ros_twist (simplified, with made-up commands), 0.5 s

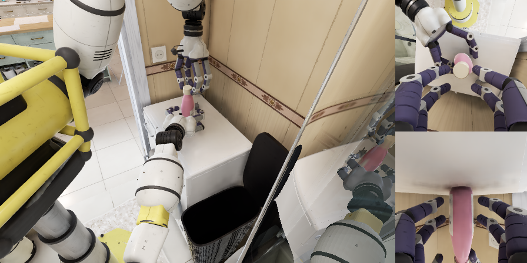R 325 642 917, -7 94 -33, -100 -8 0, 95, tips 30 -60 235, 29 60 234, -29 60 234, -29 -60 234. L 342 678 1074, 2 -14 -99, -81 58 -10, 61, tips 29 44 235, 29 -43 234, -29 -43 234, -29 43 234. Camera 591 -194 1592, -18 72 -67, 97 26 2

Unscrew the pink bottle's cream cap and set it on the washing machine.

right_twist: {linear: {x: 0.000, y: 0.001, z: 0.001}, angular: {x: 0.00, y: 0.00, z: 0.00}}
right_gripper: {position: 0.072}
right_thumb: {thumb_x: 0.000, thumb_y: 0.032, thumb_z: 0.008}
right_index: {index_x: 0.000, index_y: -0.018, index_z: 0.006}
right_middle: {middle_x: 0.000, middle_y: 0.000, middle_z: 0.000}
right_ring: {ring_x: 0.000, ring_y: 0.000, ring_z: 0.000}
left_twist: {linear: {x: 0.000, y: 0.000, z: 0.000}, angular: {x: 0.00, y: 0.00, z: 0.00}}
left_gripper: {position: 0.062}
left_thumb: {thumb_x: 0.000, thumb_y: 0.000, thumb_z: 0.000}
left_index: {index_x: 0.000, index_y: 0.000, index_z: 0.000}
left_middle: {middle_x: 0.000, middle_y: 0.000, middle_z: 0.000}
left_ring: {ring_x: 0.000, ring_y: 0.000, ring_z: 0.000}
